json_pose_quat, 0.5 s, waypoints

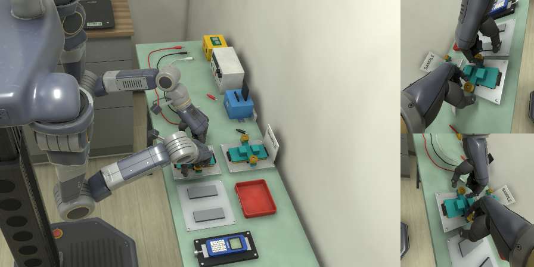R 413 -51 901, 0 0 -100, 70 71 0, 22, tips 15 18 124, 17 67 124, 6 43 74, -10 40 66, -21 39 60. L 437 48 900, 0 0 -100, -71 71 0, 26, tips 15 -19 124, 14 -76 125, 6 -44 74, -10 -40 66, -21 -40 59. Base. Camera 154 -872 1957, 22 66 -72, 97 -22 9
{"right": {"position": [0.413, -0.051, 0.901], "rotation": [0.002, -0.378, -0.926, -0.001], "gripper": 0.022, "thumb": [0.015, 0.018, 0.124], "index": [0.017, 0.067, 0.124], "middle": [0.006, 0.043, 0.074], "ring": [-0.010, 0.040, 0.066], "little": [-0.021, 0.039, 0.060]}, "left": {"position": [0.437, 0.048, 0.900], "rotation": [0.001, 0.383, -0.924, -0.002], "gripper": 0.026, "thumb": [0.015, -0.019, 0.124], "index": [0.014, -0.076, 0.125], "middle": [0.006, -0.044, 0.074], "ring": [-0.010, -0.040, 0.066], "little": [-0.021, -0.040, 0.059]}, "base": [0.000, 0.000, 0.000]}

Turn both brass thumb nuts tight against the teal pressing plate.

{"right": {"position": [0.440, -0.046, 0.901], "rotation": [0.000, -0.381, -0.924, 0.001], "gripper": 0.026, "index": [0.015, 0.075, 0.125]}, "left": {"position": [0.439, 0.047, 0.900], "rotation": [0.001, 0.383, -0.924, 0.000], "index": [0.015, -0.076, 0.125], "ring": [-0.010, -0.041, 0.066]}}
